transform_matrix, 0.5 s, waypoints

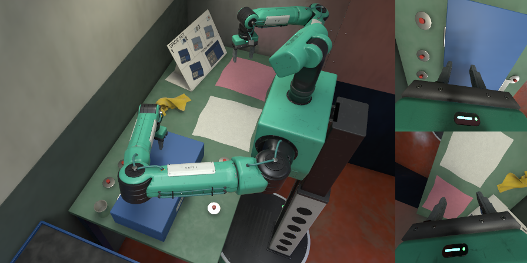R 343 -404 1180, -1 0 -100, 76 65 -1, 73. L 565 115 1021, -1 1 -100, -100 -1 1, 42. Base. Camera 84 794 2135, 24 -57 -78, -93 -37 -1
right matrix: -0.645 0.764 -0.012 0.343 0.764 0.645 0.004 -0.404 0.011 -0.007 -1.000 1.180; gripper: 0.073
left matrix: 0.007 -1.000 -0.009 0.565 -1.000 -0.007 0.007 0.115 -0.007 0.009 -1.000 1.021; gripper: 0.042
base: 0.000 0.000 0.000

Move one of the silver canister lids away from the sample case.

left matrix: 0.007 -1.000 -0.002 0.696 -1.000 -0.007 0.006 0.051 -0.006 0.002 -1.000 0.995
